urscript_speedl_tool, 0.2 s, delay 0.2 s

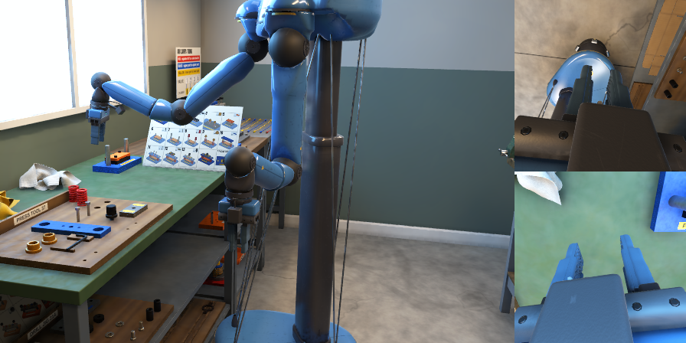R -611 362 1888, -13 99 4, 5 -3 100, 47. L -37 498 1182, 0 100 -1, -96 0 28, 21. Base. Camera 1376, 0 24 97, 100 -2 0

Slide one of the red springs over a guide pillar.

speedl(in_tool([-0.030, -0.223, 0.009, -0.06, 0.18, 0.16]), a=5) # right
rq_move(127) # right
speedl(in_tool([0.000, 0.000, 0.000, 0.00, 0.00, 0.00]), a=5) # left
rq_move(199) # left
set_base([0.000, 0.000, 0.00])
